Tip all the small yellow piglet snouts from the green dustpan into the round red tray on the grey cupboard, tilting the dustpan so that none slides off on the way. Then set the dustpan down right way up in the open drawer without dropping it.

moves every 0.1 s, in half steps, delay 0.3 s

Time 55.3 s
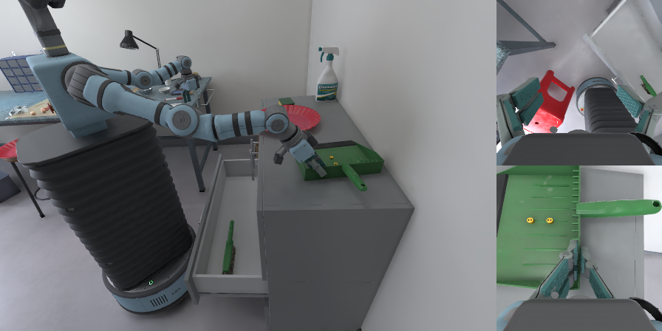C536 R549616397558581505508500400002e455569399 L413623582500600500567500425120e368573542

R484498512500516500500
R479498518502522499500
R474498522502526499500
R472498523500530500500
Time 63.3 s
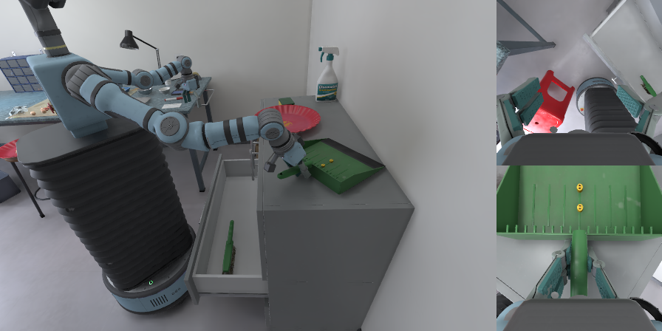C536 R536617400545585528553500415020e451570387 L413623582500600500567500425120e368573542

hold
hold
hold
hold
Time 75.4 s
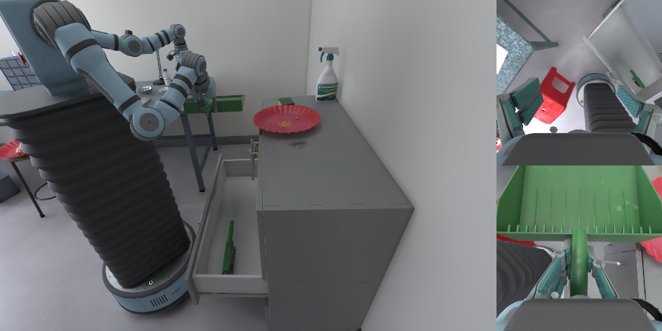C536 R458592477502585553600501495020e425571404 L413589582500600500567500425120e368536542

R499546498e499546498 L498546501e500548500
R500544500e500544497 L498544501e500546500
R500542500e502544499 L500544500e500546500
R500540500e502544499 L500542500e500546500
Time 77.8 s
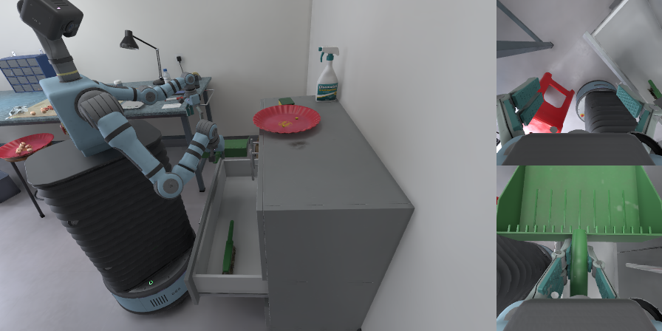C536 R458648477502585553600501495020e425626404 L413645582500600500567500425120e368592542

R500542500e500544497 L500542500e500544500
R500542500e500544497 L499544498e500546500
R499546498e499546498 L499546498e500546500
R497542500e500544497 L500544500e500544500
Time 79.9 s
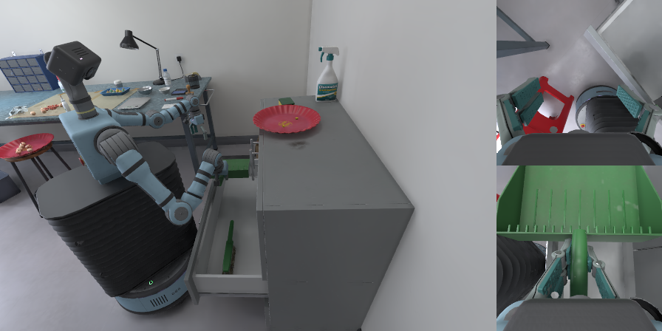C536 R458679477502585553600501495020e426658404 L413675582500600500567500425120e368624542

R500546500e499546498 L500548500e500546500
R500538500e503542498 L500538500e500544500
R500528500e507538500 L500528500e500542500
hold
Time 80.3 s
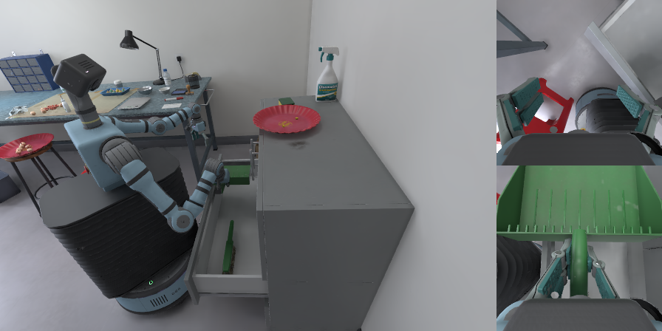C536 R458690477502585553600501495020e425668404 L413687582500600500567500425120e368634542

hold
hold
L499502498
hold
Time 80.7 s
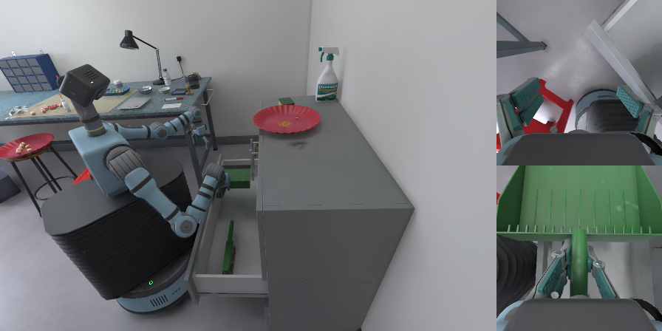C536 R458695477502585553600501495020e426676404 L413691582500600500567500425120e368642542

R502502499
R512508499
R526516498503500498500
R543530498503500498500
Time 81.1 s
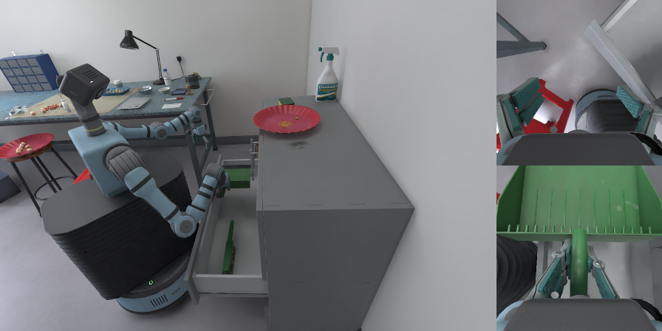C536 R458695477502585553600501495020e426676404 L413691582500600500567500425120e369641542

R552546497503500498500
R548568497
R536584498503502498500
R519594499
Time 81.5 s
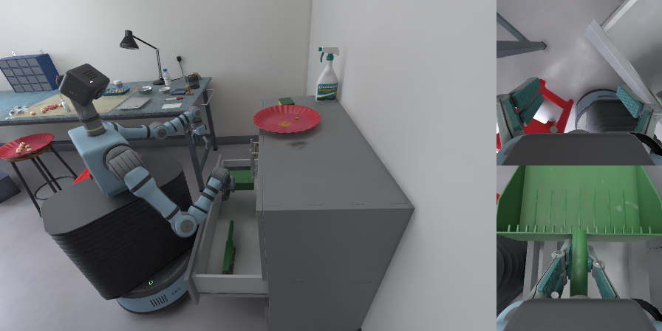C536 R464700477501584554600501497020e427675404 L413691582500600500567500425120e368641542

R509596499
R503594498
R509588499
R522578496
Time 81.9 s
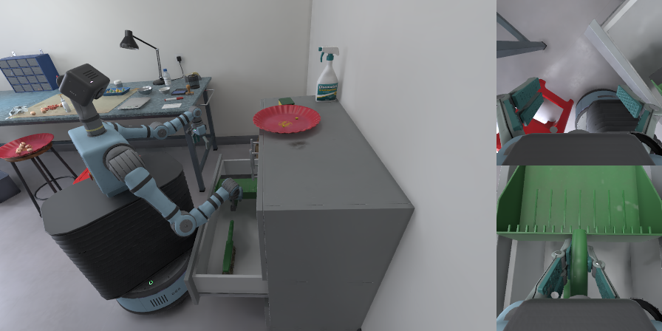C536 R470717477501583555600501496020e425677406 L413691582500600500567500425120e368641542

R532574496
R536570496
R532564496
R523556498
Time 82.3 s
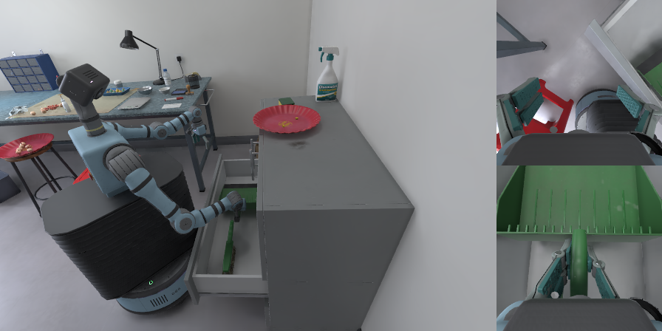C536 R474735477501583555600501497020e423679411 L413691582500600500567500425120e368641542

R513548498
R507540500
R503528500499500498500
R502514499
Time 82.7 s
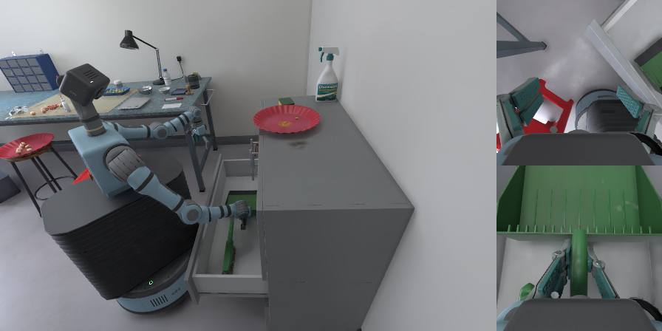C536 R479749476501583555600501496020e429675420 L413691582500600500567500425120e368641542

hold
hold
hold
R500500500503500500500
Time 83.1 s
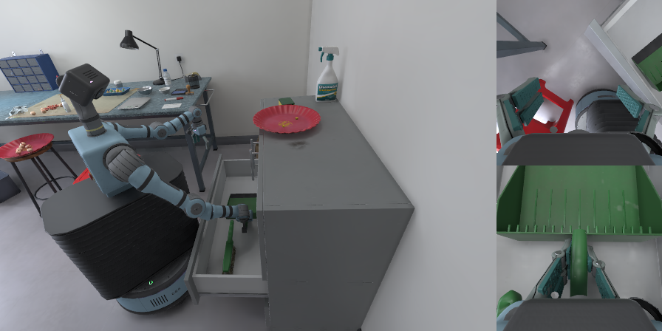C536 R480753476502584555600500496020e432672426 L413691582500600500567500425120e368641542

hold
hold
R500498500500500500500
hold
R500500500503500500500
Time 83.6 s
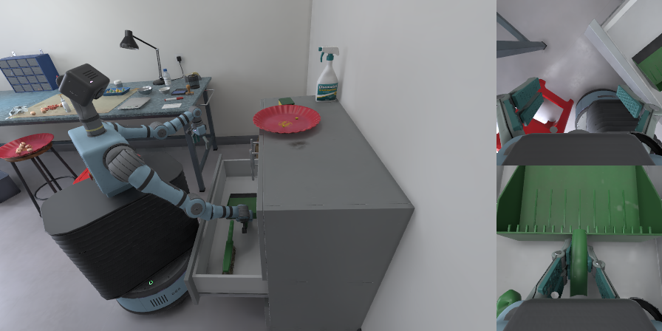C536 R480754476502583555600500496020e432672426 L413691582500600500567500425120e368641542

hold
hold
R500500500500500500530
R500500500498500501500
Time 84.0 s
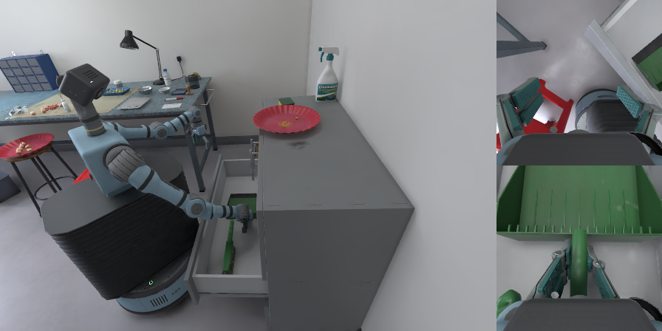C536 R480754476502583555600500496020e432672426 L413691582500600500567500425120e369641542

R497502500497500500500
hold
hold
R497492500
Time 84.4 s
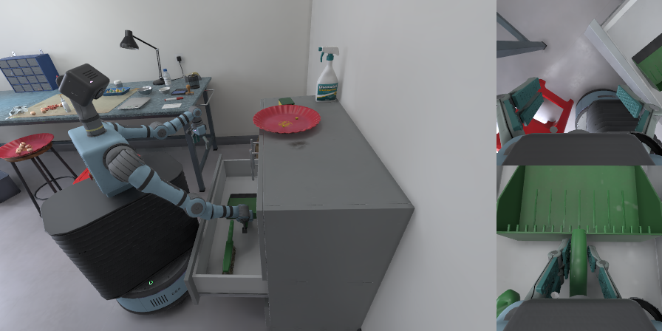C536 R480754476502583555600500496037e433672426 L413691582500600500567500425120e368641542

R498478497
R496456495
R492438493500500500540
R486420491501500502540
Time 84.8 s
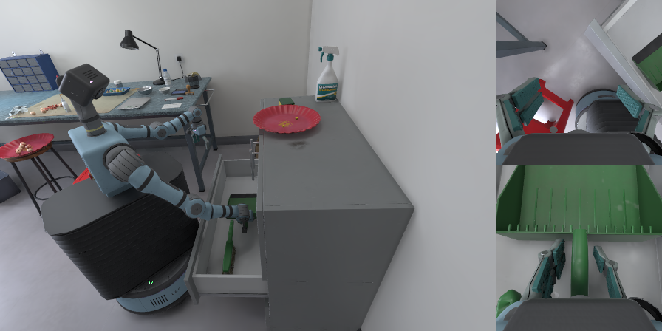C536 R480753476502584554600500496050e431673425 L413691582500600500567500425120e368641542

R481406487501500502540
R475402489501498502540
R472402488503498500534
R473412490
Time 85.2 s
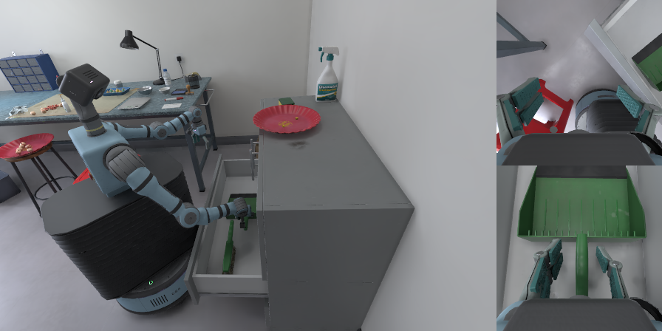C536 R478741474503584554600500496067e426677415 L413692582500600500567500425120e369641542

R474424492
R478442494
R485460496
R492478499
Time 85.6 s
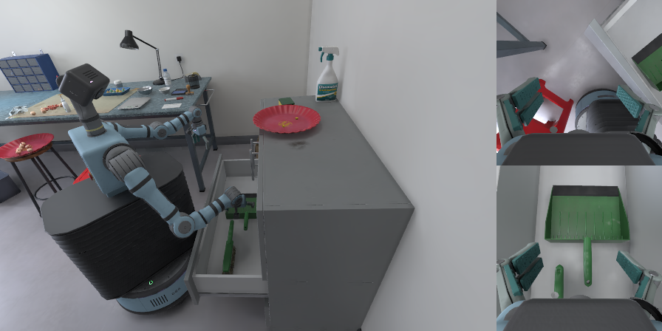C536 R473722472504584554600499495120e424676403 L413691582500600500567500425120e369641542

hold
hold
hold
R500498500
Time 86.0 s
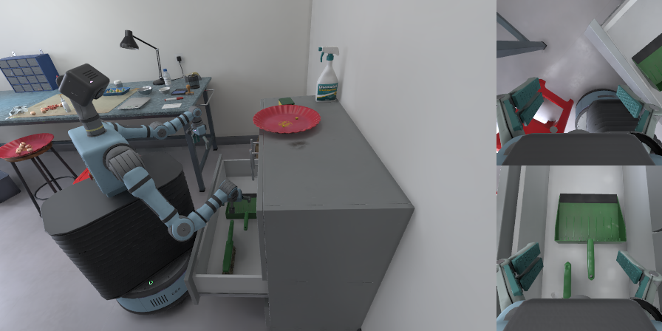C536 R470713471503584554600499496120e425674399 L413691582500600500567500425120e368641542

hold
hold
hold
hold
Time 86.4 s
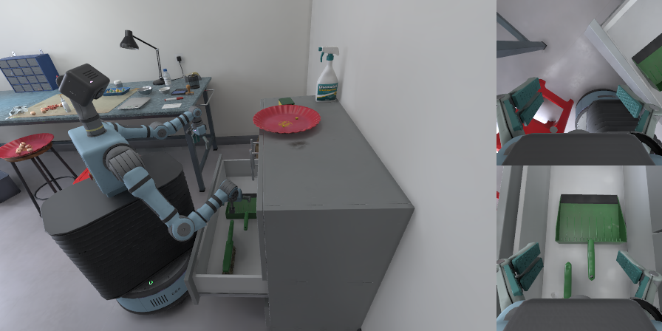C536 R470713471502584554600500496120e426674399 L413691582500600500567500425120e368641542

hold
hold
hold
hold
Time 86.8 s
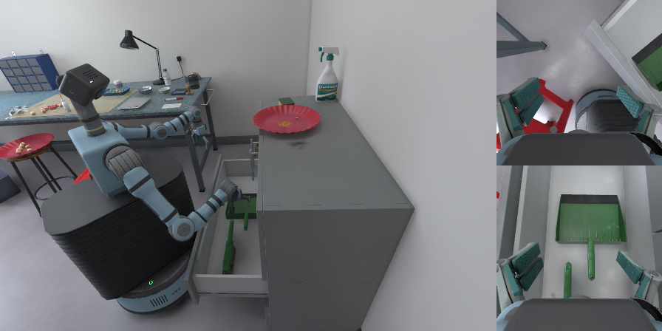C536 R470713471502584555600500496120e426674399 L413691582500600500567500425120e368641542

hold
hold
hold
hold
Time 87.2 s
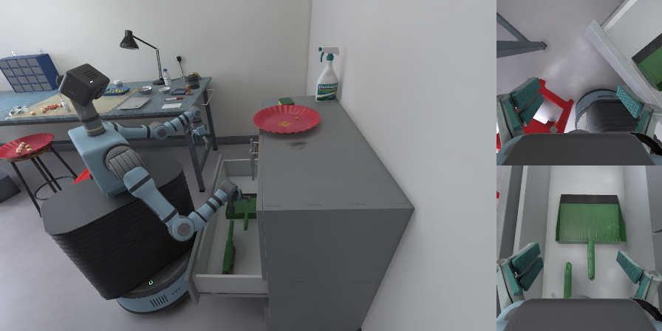C536 R470713471502584555600500496120e426674399 L413691582500600500567500425120e368641542

done
